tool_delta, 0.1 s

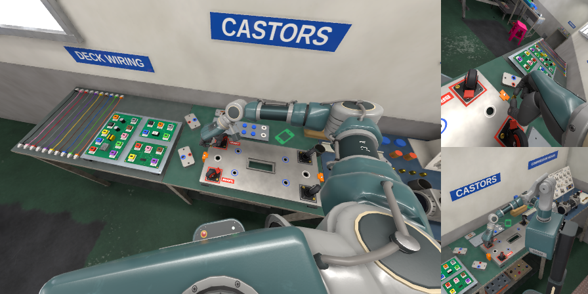R -43 586 337, -2 100 -7, -99 -2 -12, 1, tips 18 34 107, 18 57 108, 6 44 71, -10 41 64, -21 39 57. Base. Head -10 60. Camera 718, 0 87 50, 100 0 0

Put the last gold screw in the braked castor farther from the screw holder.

R540508506501501480499t500501500i500499499m500500501r500500500l500500500 B500500500 E501500
